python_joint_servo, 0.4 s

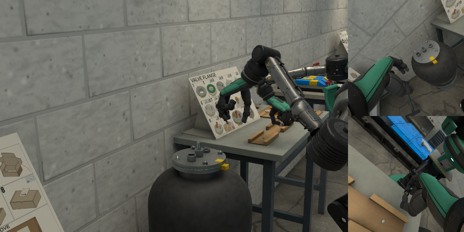R joints 97 17 -100 66 -67 113 32, 474 -99 62, -1 2 -100, -94 -33 0, 5, tips 18 32 106, 18 60 108, 7 45 63, -10 43 56, -22 42 51. L joints 136 114 -97 137 81 -91 31, 339 399 232, 0 -1 -100, -99 -17 1, 44, tips 15 -17 125, 24 -76 125, 6 -77 125, -10 -40 66, -22 -39 60. Torso joints 250. Base. Camera -418 1382 567, 70 -67 -26, -69 -72 -3
right.servo_j([1.686, 0.291, -1.738, 1.144, -1.164, 1.971, 0.551])
right.gripper.move(0.005)
right.move_thumb(0.018, 0.032, 0.106)
right.move_index(0.018, 0.060, 0.108)
right.move_middle(0.007, 0.045, 0.063)
right.move_ring(-0.010, 0.043, 0.056)
right.move_little(-0.022, 0.042, 0.051)
left.servo_j([2.381, 1.986, -1.688, 2.391, 1.419, -1.582, 0.548])
left.gripper.move(0.044)
left.move_thumb(0.015, -0.017, 0.125)
left.move_index(0.024, -0.076, 0.125)
left.move_middle(0.006, -0.077, 0.125)
left.move_ring(-0.010, -0.040, 0.066)
left.move_little(-0.022, -0.039, 0.060)
torso.move(0.250)
base.move(0.000, 0.000, 0.000)

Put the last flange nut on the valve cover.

right.servo_j([1.960, 0.241, -2.059, 1.374, -1.225, 1.868, -0.055])
right.gripper.move(0.000)
right.move_thumb(0.018, 0.037, 0.104)
right.move_index(0.019, 0.054, 0.105)
right.move_little(-0.021, 0.042, 0.051)
left.move_ring(-0.010, -0.040, 0.067)
left.move_little(-0.021, -0.040, 0.059)
